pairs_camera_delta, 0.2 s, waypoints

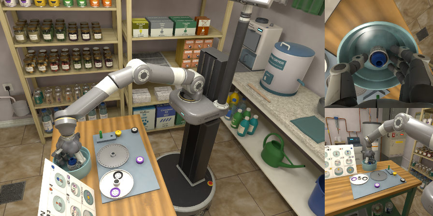R -459 273 1157, -13 80 59, -89 -36 29, 62, tips 0 -42 176, 30 39 178, 0 43 179, -30 39 178. Base. Camera 987, 7 -80 -59

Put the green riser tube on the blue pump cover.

position x=+0 y=+0 z=+0 grip=+2 thumb thumb_x=+0 thumb_y=-3 thumb_z=+0 index index_x=+0 index_y=+3 index_z=+0 middle middle_x=+0 middle_y=+0 middle_z=+0 ring ring_x=+0 ring_y=+3 ring_z=+0 | base forward=+0 left=+0 turn_left=+0.0
